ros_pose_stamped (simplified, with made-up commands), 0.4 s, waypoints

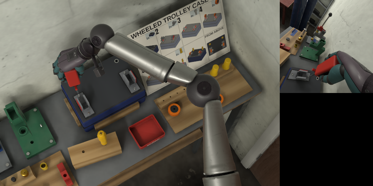R 609 400 1051, 3 7 -100, -5 100 7, 37, tips 15 20 126, 26 71 125, 5 73 124, -12 84 122, -28 85 110. Base. Camera -82 262 2330, 42 -6 -91, -17 -99 -1
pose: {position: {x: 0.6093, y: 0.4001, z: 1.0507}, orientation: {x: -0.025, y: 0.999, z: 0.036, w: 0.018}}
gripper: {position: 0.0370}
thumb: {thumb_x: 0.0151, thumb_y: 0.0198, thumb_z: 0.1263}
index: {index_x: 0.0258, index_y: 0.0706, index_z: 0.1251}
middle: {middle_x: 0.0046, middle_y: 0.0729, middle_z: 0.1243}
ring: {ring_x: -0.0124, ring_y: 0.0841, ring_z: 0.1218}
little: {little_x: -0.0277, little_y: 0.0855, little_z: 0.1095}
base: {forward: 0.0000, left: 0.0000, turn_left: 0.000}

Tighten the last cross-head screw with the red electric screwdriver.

pose: {position: {x: 0.6081, y: 0.4012, z: 1.0395}, orientation: {x: -0.025, y: 0.999, z: 0.036, w: 0.018}}
gripper: {position: 0.0225}
thumb: {thumb_x: 0.0192, thumb_y: 0.0452, thumb_z: 0.1210}
index: {index_x: 0.0238, index_y: 0.0588, index_z: 0.1222}
middle: {middle_x: 0.0045, middle_y: 0.0604, middle_z: 0.1201}
ring: {ring_x: -0.0125, ring_y: 0.0844, ring_z: 0.1218}
little: {little_x: -0.0277, little_y: 0.0854, little_z: 0.1095}
base: {forward: -0.0008, left: -0.0003, turn_left: 0.000}
